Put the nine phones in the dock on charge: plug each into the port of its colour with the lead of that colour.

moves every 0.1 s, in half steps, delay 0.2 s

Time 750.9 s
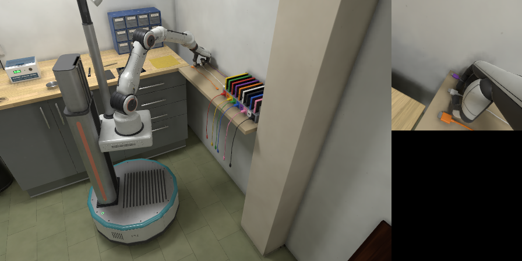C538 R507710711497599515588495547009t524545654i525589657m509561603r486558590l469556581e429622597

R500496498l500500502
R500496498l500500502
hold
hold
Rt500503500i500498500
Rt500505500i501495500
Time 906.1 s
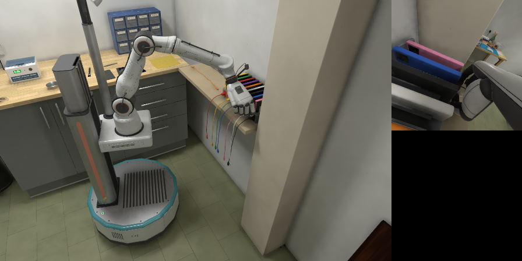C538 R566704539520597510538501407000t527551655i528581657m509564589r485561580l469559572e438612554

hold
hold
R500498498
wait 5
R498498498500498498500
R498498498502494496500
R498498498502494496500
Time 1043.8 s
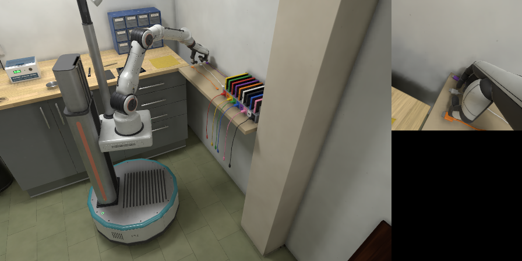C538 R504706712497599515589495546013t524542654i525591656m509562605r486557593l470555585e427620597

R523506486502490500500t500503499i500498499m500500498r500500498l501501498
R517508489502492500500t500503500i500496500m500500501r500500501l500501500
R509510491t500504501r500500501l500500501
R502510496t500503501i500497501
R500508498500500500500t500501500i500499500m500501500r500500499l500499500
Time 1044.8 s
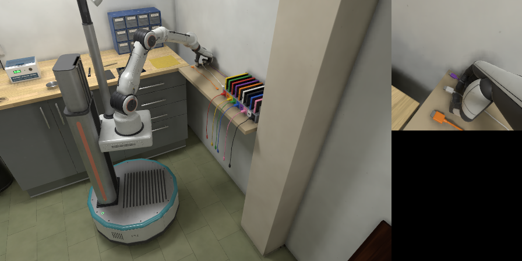C538 R510710709496599515585495553003t525549654i526584656m509562604r486558593l470555584e430621596

Rm500500502r500500501l500500501
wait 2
R494498502
R492498505
hold
R498496500
Rt500503500i500497500
R498498498t500505500i500495500
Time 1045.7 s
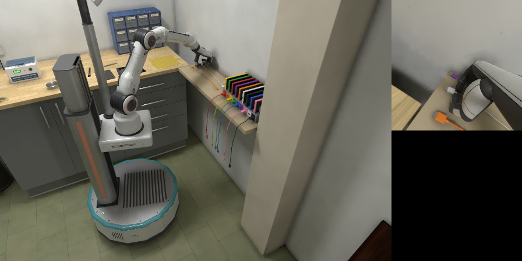C538 R509710710496599515585495552003t525548655i526585657m509561605r486557594l470555585e430622596

Ri500495500
Rt499504500i500495500
Rt500499500i500499500
Rt500503498i501496498m500500499r500500499l501500499
Rt501506496i501493496m500500496r500500496l501500496
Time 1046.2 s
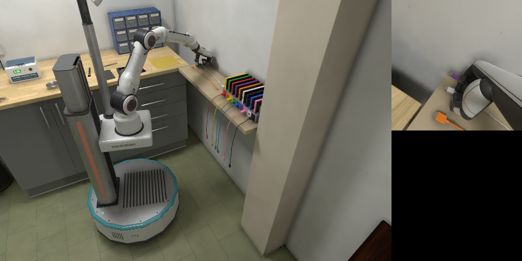C538 R509710710496599515585495553000t525553655i526581657m509561605r486557594l470555585e430622596

Rt501509496i502491496m500499495
Rm500500495r500500496l501501496
Rm500500495r500500496l501501496
Rt501507498i501493497m500500495r500500496
Rt501507497m500500496r500501496l500501497
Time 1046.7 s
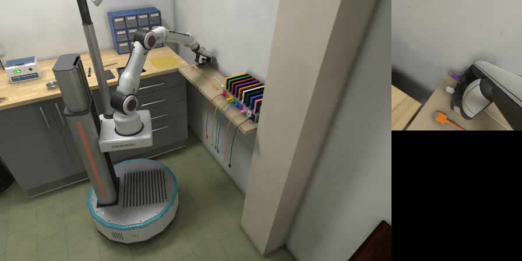C538 R509710710496599515585495553000t525556653i527576655m509561600r486557590l470556581e430622596

Rm500500496r500501496l500501497
Rt501508497i501492496m500500496r500501496l500501497
hold
Rm500501497r499501497l500501497
hold
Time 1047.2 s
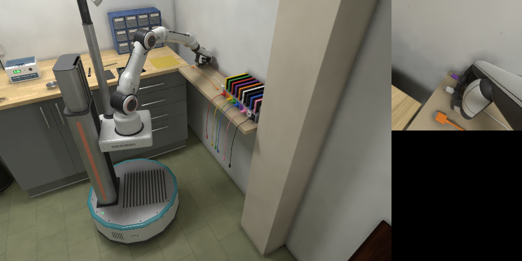C538 R509710710496599515585495553000t525557654i527576656m509561593r486558584l470557575e430622596

hold
R500494496m500502498r500502498l500501499
R500490496
R502486494
R501482492
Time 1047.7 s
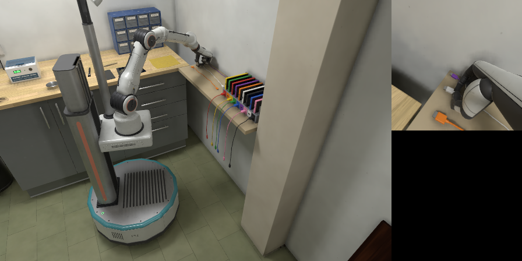C538 R509710710496599515585495553000t524557654i526576656m509563590r486559580l469559573e430622596

R503480490
R503482492
R501486492
R502490494
hold
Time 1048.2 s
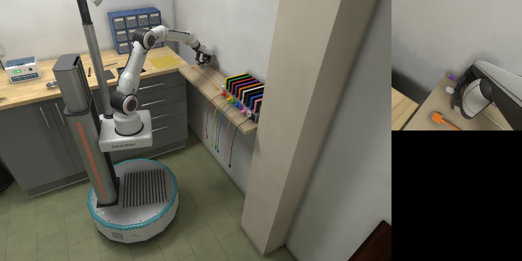C538 R510706709496599516585495553000t524557654i526576656m509564589r486560579l469559572e430621595

hold
hold
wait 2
R498494498
R498490496
R498484494
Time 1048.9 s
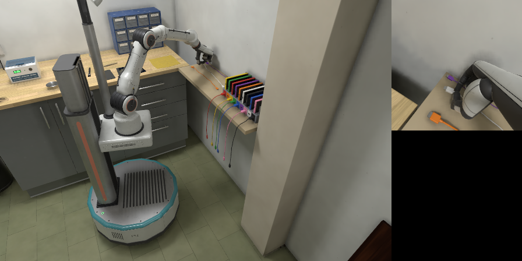C538 R510705708496599515585495553000t524557654i526576656m509564589r486560579l469559572e430620594

R499478492500502500500
R501466488500504500500
R501456484500504500500
R500442478500506500500
R500434472500508500500
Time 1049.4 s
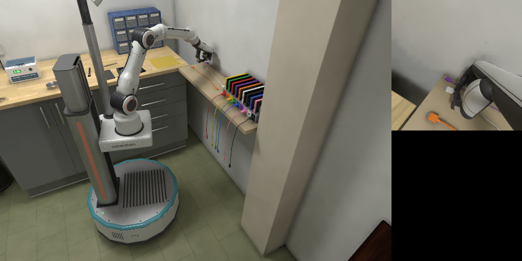C538 R511700707496599516586495551000t524557654i526576656m509564589r486560579l469559572e429619593

R501424466500510500500
R503418460498512500500
R503412458498512500500
R502412456498512498500
R502408454498514498500
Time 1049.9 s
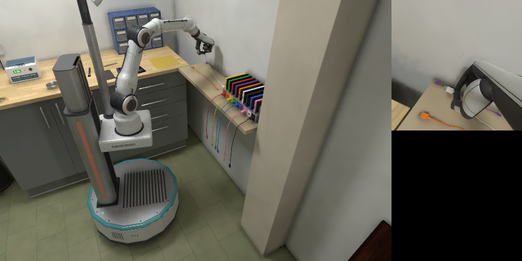C538 R512681698498599516590495543000t524557654i526576656m509564589r486560579l469559572e425614587

R502408452498514500500
R502408452498514500500
R502410452498514500500
R504414454498514500500
R506416453498514500500
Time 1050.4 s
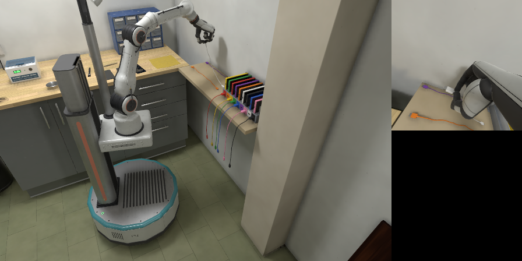C538 R513657686501599516595494530000t524557654i526576656m509564589r486560579l469559572e421611580

R508422453498516500500
R508426453498516500500
R512432455498516500500
R514438455498516500500
R516444455498516500500
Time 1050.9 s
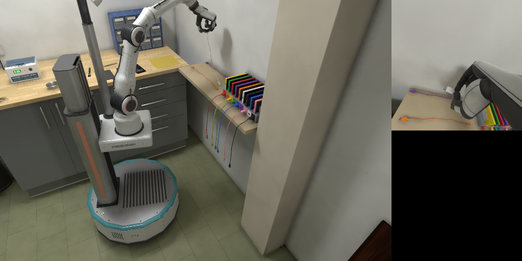C538 R516636674504599516598494516000t524557654i526576656m509564589r486560579l469559572e420610578

R516446455498518500500
R517452457498518500500
R517456460498516500500
R515462467498514500500
R512470471498512502500
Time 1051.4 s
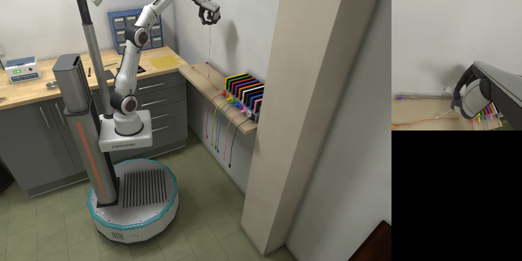C538 R521621662506599515600494500000t524557654i526576656m509564589r486560579l469559572e424612580

R508476475500510500500
R506480479500506500500
R503484484498504500500
R503492492
R500496496500502500500
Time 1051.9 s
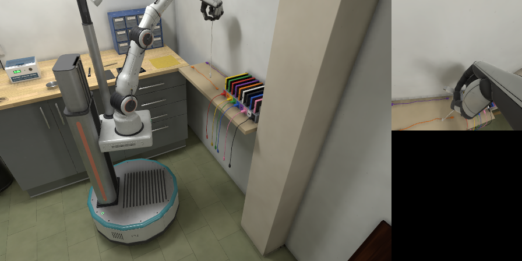C538 R524614656507599514599494491000t524557654i526576656m509564589r486560579l469559572e429615583

hold
hold
hold
hold
hold
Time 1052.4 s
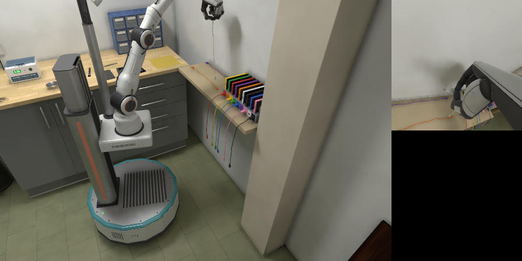C538 R524614655507599514599494490000t524557654i526576656m509564589r486560579l469559572e430616585

hold
hold
hold
hold
hold
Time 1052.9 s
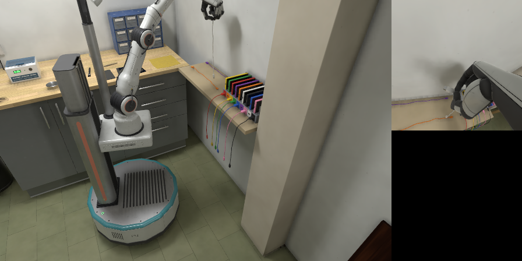C538 R524614656507599514599494490000t524557654i526576656m509564589r486560579l469559572e430616585

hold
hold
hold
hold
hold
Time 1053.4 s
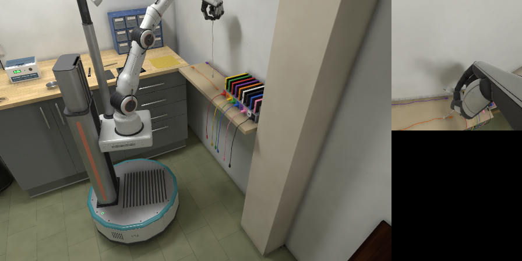C538 R524614656507599514599494490000t524557654i526576656m509564589r486560579l469559572e430616585

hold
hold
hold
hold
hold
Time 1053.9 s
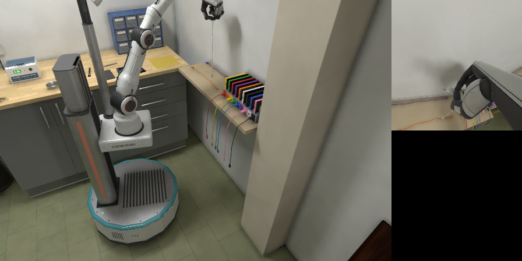C538 R524614656507599514599494490000t524557654i526576656m509564589r486560579l469559572e430616585

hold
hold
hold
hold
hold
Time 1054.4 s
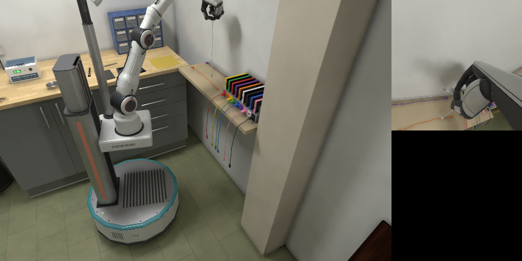C538 R524614656507599514599494490000t524557654i526576656m509564589r486560579l469559572e430616585

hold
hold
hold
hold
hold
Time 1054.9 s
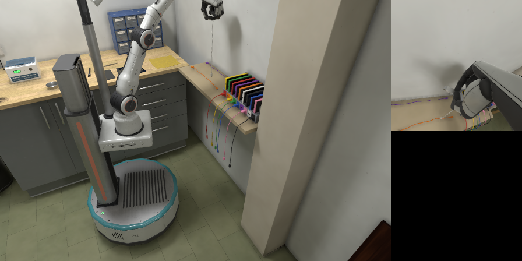C538 R524614656507599514599494490000t524557654i526576656m509564589r486560579l469559572e430616585

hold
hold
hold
R497498492
R497498484500504500500
R494496474500508500500
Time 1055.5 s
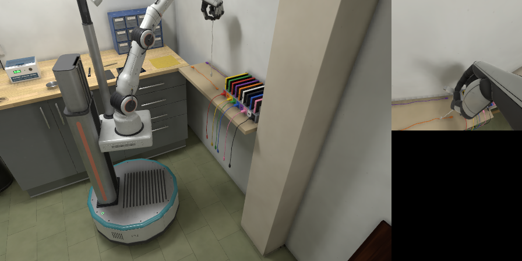C538 R524614656507599514599494490000t524557654i526576656m509564589r486560579l469559572e430616585

R491496465500510500500
R490496453500512500500
R487496441500516500500
R486496429500520500500
R483498419498522500500
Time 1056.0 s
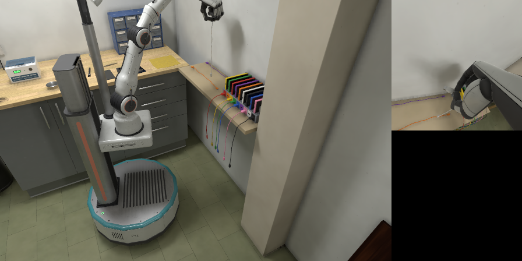C538 R523614648508599513598494483000t524557654i526576656m509564589r486560579l469559572e426612579

R483498409498526500500
R480496397498530500500
R479496387498532500500
R479498385498534500500
R482502383498534500500
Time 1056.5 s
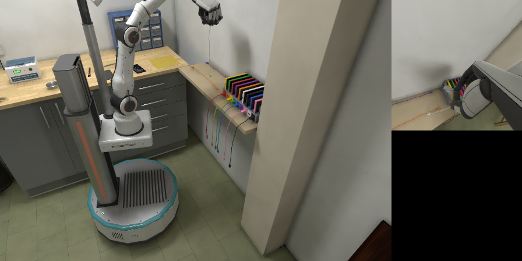C538 R520614626511599512592494461000t524557654i526576656m509564589r486560579l469559572e415606566

R487508387498532502500
R491518392498530502500
R498526396498528500500
R504534401498524500500
R510542405498522500500
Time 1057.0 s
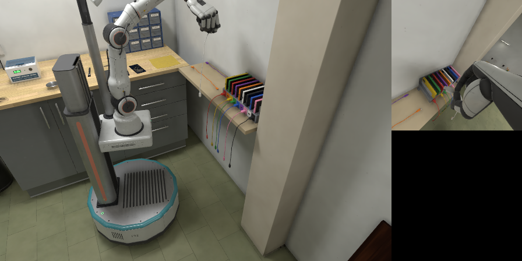C538 R517616596515598509576495436000t524557654i526576656m509564589r486560579l469559572e404604555

R515552411498520498500
R521560414498518498500
R528570419500516498500
R532578423500514496500
R534582427500512496500
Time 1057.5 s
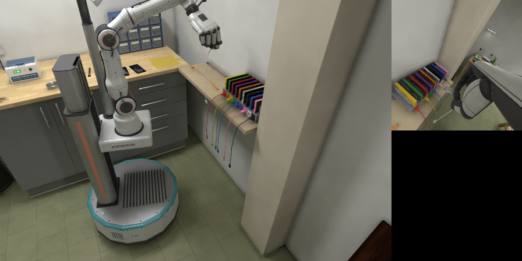C538 R520629571517598507563494422000t524557654i526576656m509564589r486560579l469559572e396603551

R536584427500512496500
R538586427500510496500
R538586429500510494500
R538586431500510494500
R537584437500510496500
